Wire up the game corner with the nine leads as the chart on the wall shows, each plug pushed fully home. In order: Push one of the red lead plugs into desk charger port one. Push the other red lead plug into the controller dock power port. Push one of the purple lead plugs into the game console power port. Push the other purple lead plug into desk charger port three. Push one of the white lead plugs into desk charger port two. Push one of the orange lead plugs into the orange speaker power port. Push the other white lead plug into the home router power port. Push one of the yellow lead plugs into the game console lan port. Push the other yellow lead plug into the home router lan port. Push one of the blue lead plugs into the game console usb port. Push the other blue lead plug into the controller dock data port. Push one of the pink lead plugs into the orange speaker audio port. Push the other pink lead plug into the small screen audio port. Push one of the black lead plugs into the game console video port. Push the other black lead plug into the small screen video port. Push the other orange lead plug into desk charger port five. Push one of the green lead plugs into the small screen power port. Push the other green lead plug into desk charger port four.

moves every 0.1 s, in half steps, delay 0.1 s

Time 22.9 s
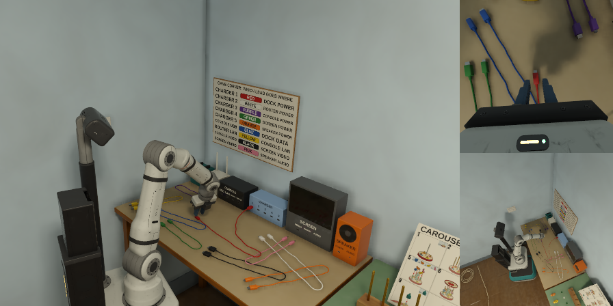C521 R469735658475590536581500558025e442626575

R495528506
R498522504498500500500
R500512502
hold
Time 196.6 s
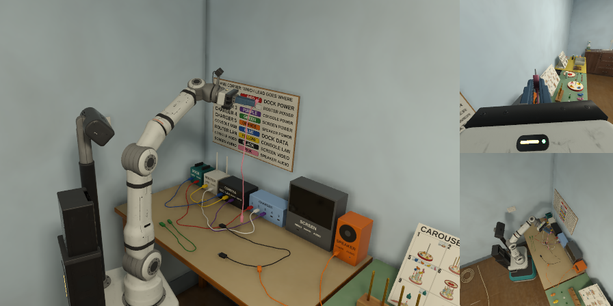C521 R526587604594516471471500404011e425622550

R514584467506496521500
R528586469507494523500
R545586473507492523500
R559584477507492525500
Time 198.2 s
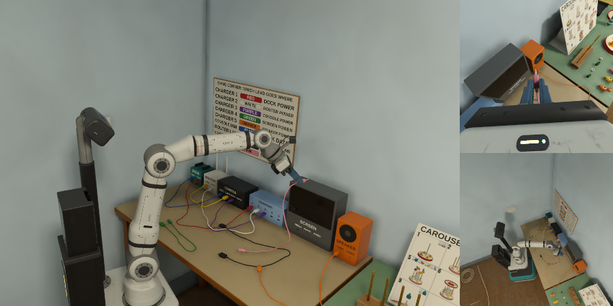C521 R577658587567574502504500400011e450626558

R568582484498480518500
R566584483498476516500
R563586481498474516500
R559588477496472514500
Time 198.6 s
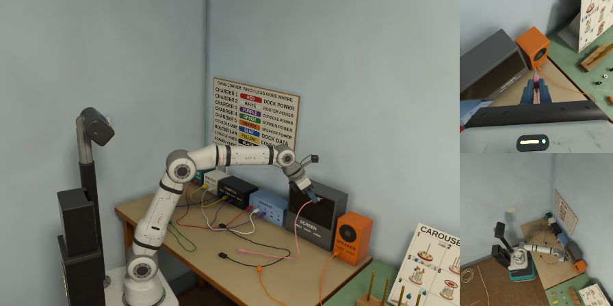C521 R591676584556582511520500402011e468632558

R554590472496468514500
R548592469497464512500
R542592465495460509500
R538592464495458507500
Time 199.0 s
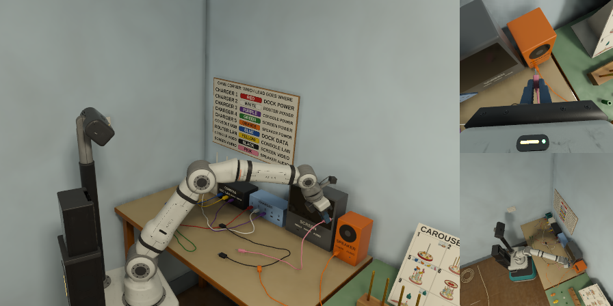C521 R602696577543588521543500410011e485642555

R534592468495460506500
R533590472495466506500
R533584480496476504500
R532580486498484502500
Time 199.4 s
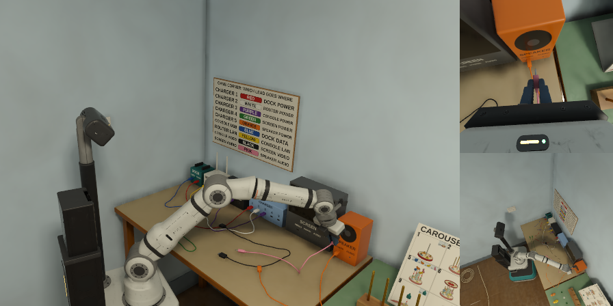C521 R609715571532590529566500425011e499654551

R531574493498492500500
R530568501
R529550511
R526530515
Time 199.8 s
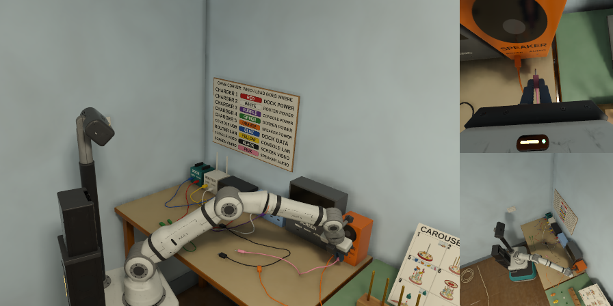C521 R616731570530591529570500428011e506663551

R519512512
R509504505
R502500500
hold
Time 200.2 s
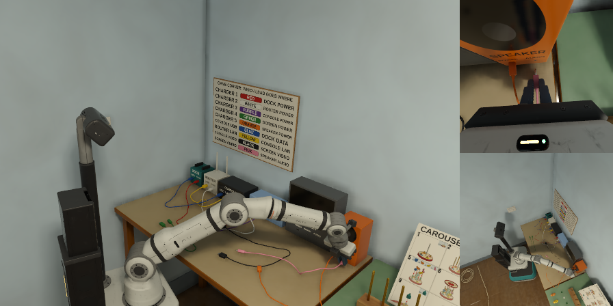C521 R619734572530591529570500428011e509666552

R500500500500498500500
hold
hold
hold
hold
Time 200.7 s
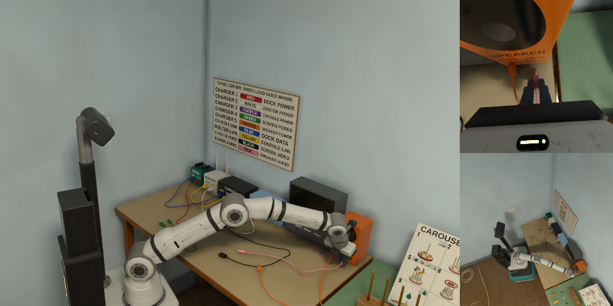C521 R619734572530591529570500429011e509667552

R502498500
R506494503
R507496505
R507498507
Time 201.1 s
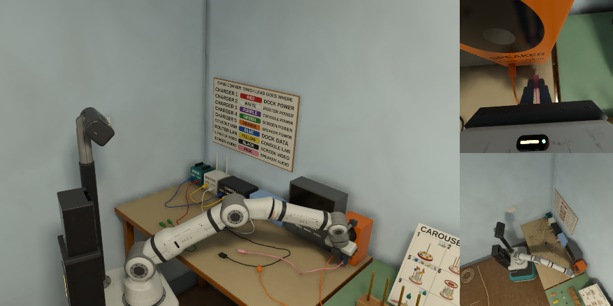C521 R620733573530591529570500429011e510668552

R509500507
R509500507
R509500507
R507500509
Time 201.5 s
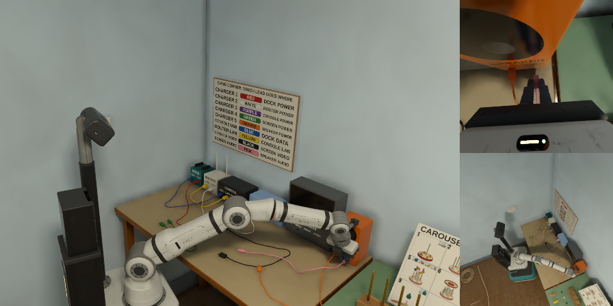C521 R622733574530591529570500429011e511671553

R507498509
R507498509
R509498507
R511498509
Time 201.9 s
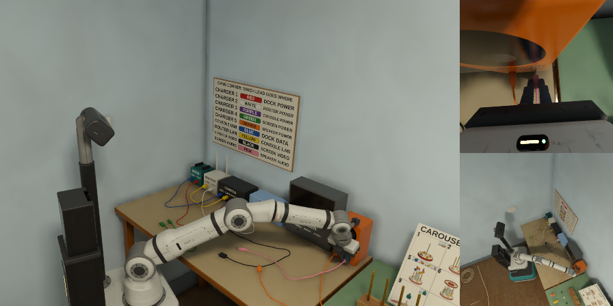C521 R623733576529591529570500429011e513673554

R511498511
R511498509
R513498512
R517498514
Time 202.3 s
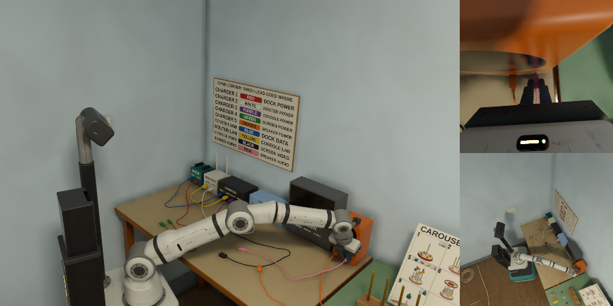C521 R624733577529591529570500429011e514676555

R517498514
hold
R511498509502502496500
hold
hold
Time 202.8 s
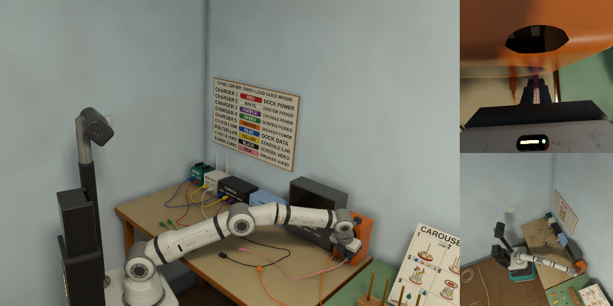C521 R625733578528592529570501429011e515678555

R507498507
R506498505
R502498500
R498498498
R496498496
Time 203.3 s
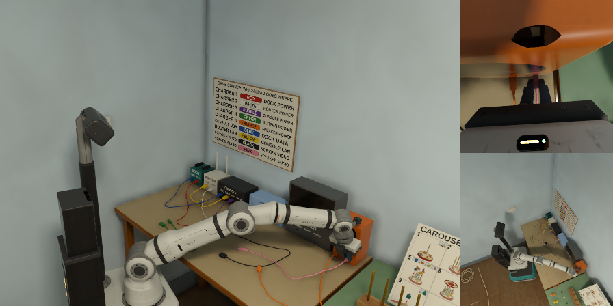C521 R625733578530591529570500429011e514675555

hold
hold
R500498500500500500500
hold
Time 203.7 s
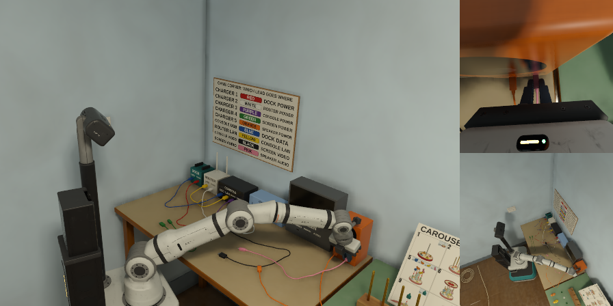C521 R625733578530591530570500428011e514675555

hold
hold
R498498500500500500510
R498498500500500500509
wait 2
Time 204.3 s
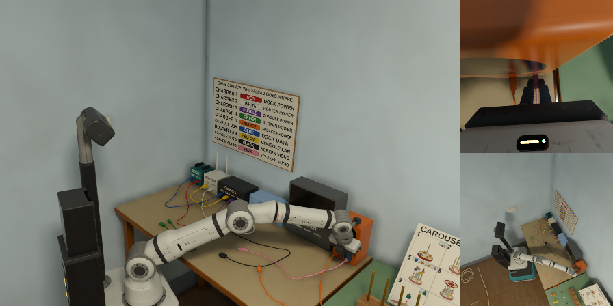C521 R625733578530591529570500428017e514675555

R498498498
R489476489
R474452479500496500503
R445444486500480500500
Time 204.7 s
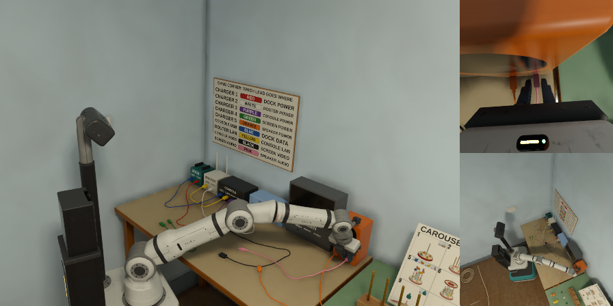C521 R623730576530591530570500429020e511670553

R421458501500464500500
R403476517500450500500
R394490526500440500500
R392500532500436500500
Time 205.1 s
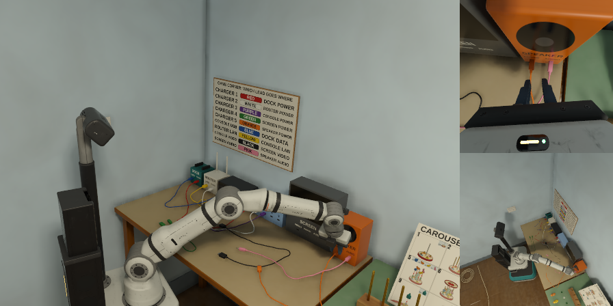C521 R606723577521590537587499451023e500655552

R392500532500436502500
R392500530500436502500
R392500530500436502500
R390500530500434500500
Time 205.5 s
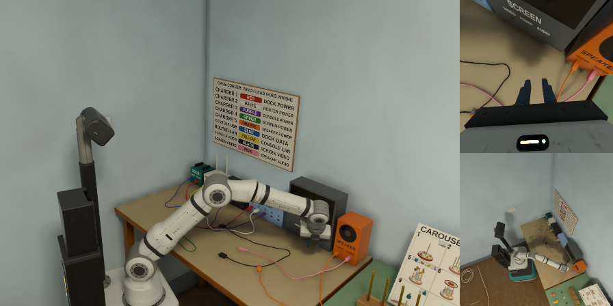C521 R584723583502590543600499495023e490646554

R390500528500434500500
R390500526500436502500
R392500528500436502500
R392502526500434502500
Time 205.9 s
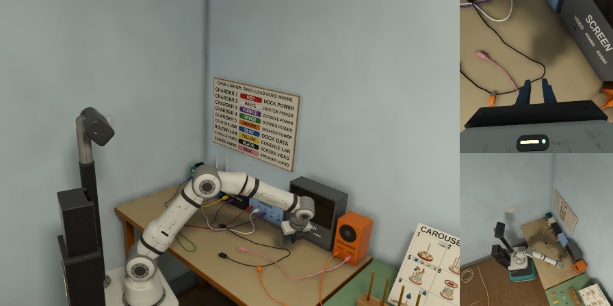C521 R561722589483590539591499541023e481639557

R392500526500434502500
R393500524500436502500
R395502522500436502500
R403518521500440502500
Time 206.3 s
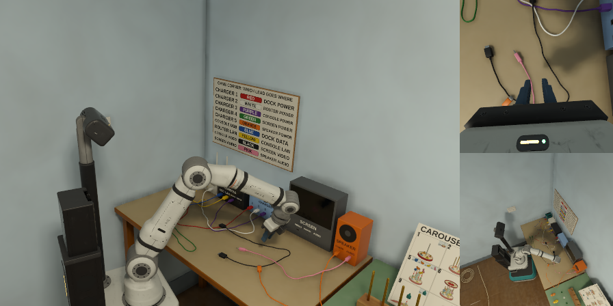C521 R538722594467590527563499578023e471634560

R415536518500448500500
R446546512500466500500
R477544503500484502500
R496532502
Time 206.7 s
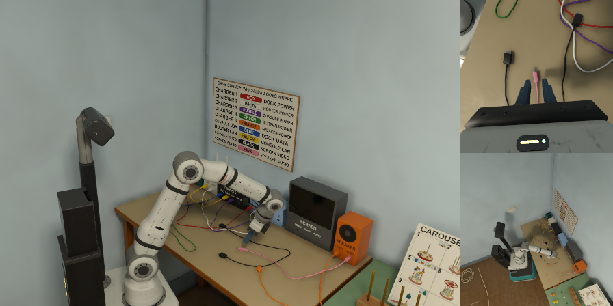C521 R523730597460590516535499594023e469633564

R498514500
R500502500
hold
hold
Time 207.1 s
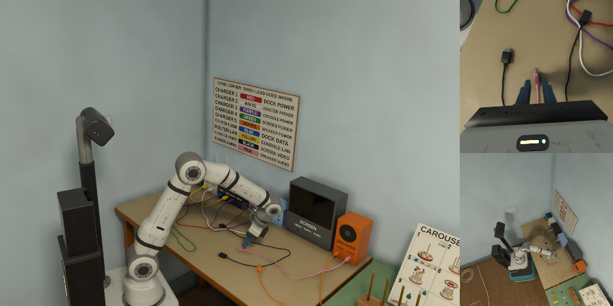C521 R523733597459590515535500594023e470633564

hold
R498510500500498500500
R496524502500496500500
R494530503
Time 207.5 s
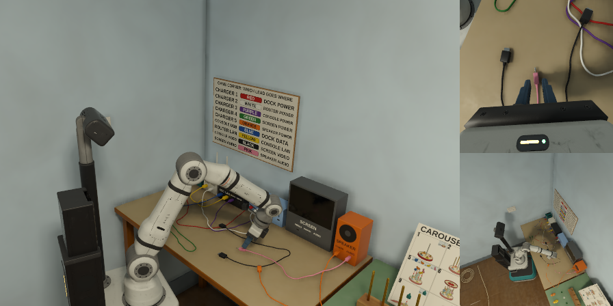C521 R523735597459590515533500594023e470634564

R492528503
R494520501
R498512500
R500506500
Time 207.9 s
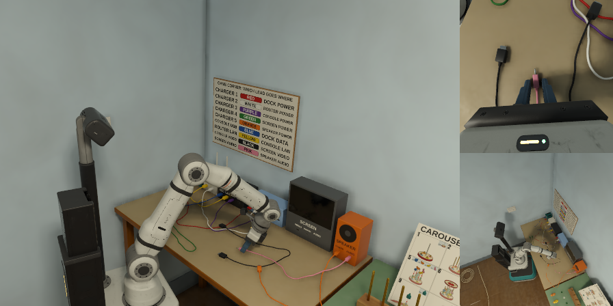C521 R522740598459590515533500594023e472635565

hold
R500502500500500498477
hold
R500502500500500500500
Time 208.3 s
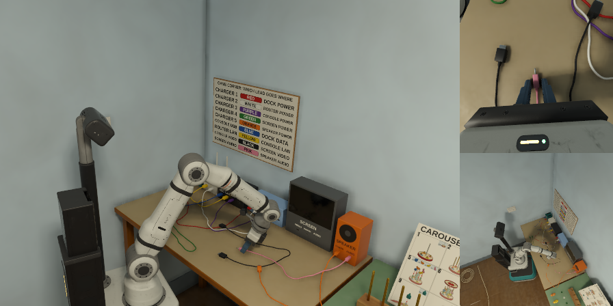C521 R522740597459590514533500594012e472635565

hold
hold
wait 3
R506472503500508500500
R516438504500518500500
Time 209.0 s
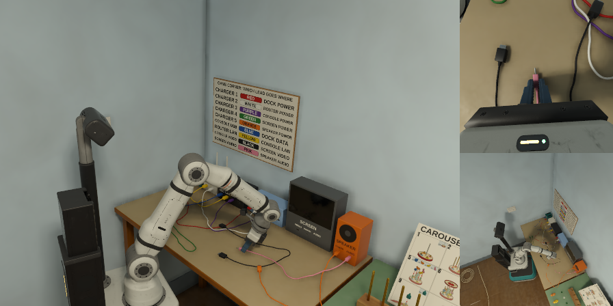C521 R522740598459590514533500594011e471634565

R524410503500526500500
R530404503500532500500
R541410507502544502500
R554424506502554502500
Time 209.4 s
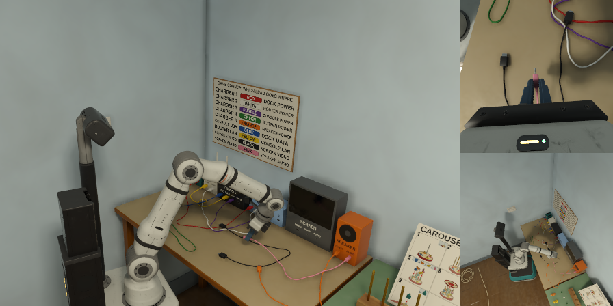C521 R527721599463590523552500585011e466631561

R562450505502560502500
R564472503502564500500
R566492502502566500500
R566502502502564500500
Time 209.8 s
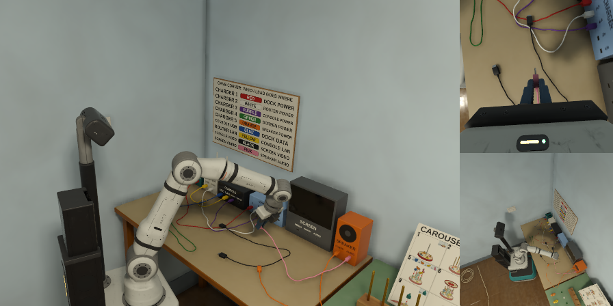C521 R540712600476589538584500554011e467632559

R566508502502564500500
R566512500500564500500
R567514498500564500500
R567514498502564498500
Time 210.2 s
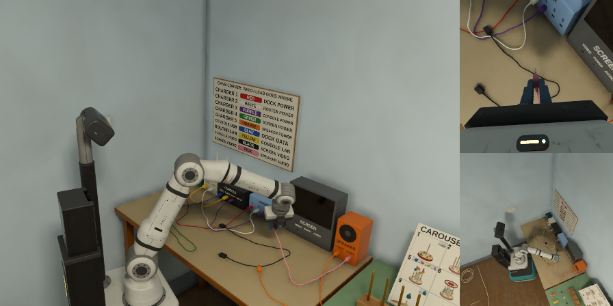C521 R555714600495589545600501510011e470633558

R567514496502564498500
R567516496500564498500
R571520498500564500500
R571524498502564498500
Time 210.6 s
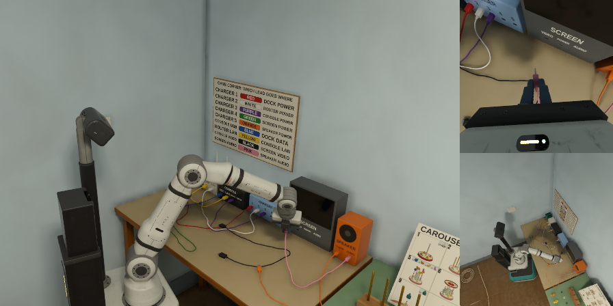C521 R569717599517589543593500463011e473634559

R573534498502558498500
R570544502500550498500
R559554509500530500500
R545558515500512500500
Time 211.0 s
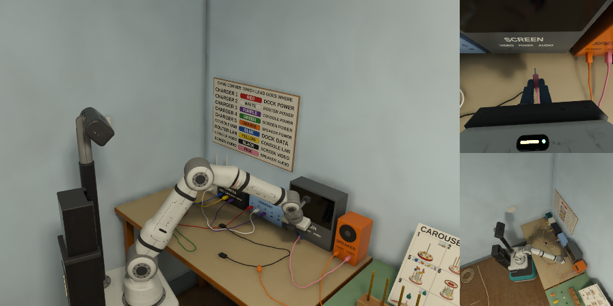C521 R584725599532588534572501430011e481640562

R534544518
R528528519
R517512512
R507504505
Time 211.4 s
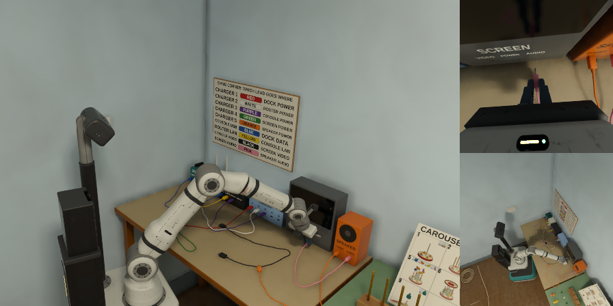C521 R591734603533588533570500429011e488645564

R502500502
hold
hold
hold
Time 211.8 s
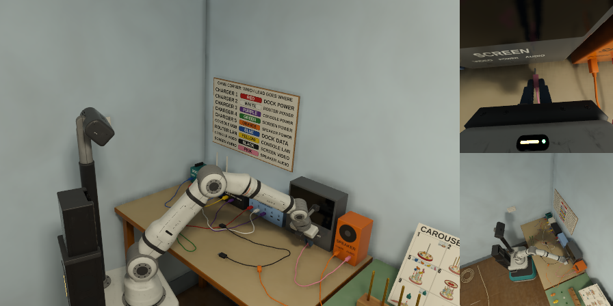C521 R592734604533588533570500429011e488645564

R500498500
R504496500
R508496503
R509496505
R509498507
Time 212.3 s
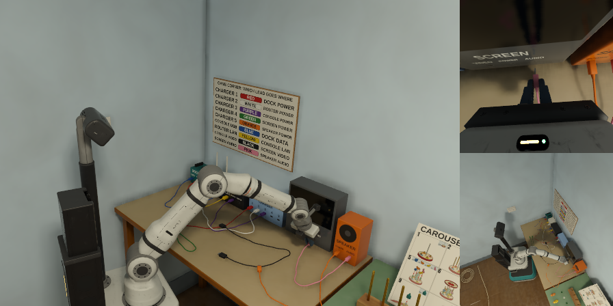C521 R593733604533588533570500429011e489646565

R507500507
R507500507
R507500507
R507500507
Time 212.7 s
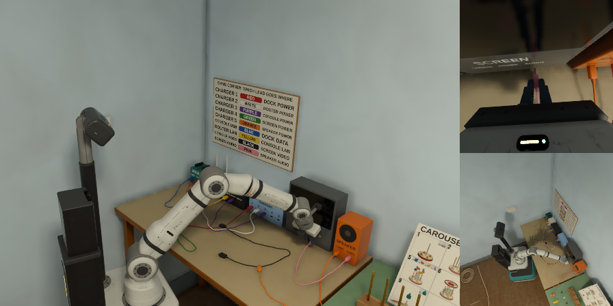C521 R595733606533588533570500429011e490647565

R507500507
R507498507
R507498507
R507498509
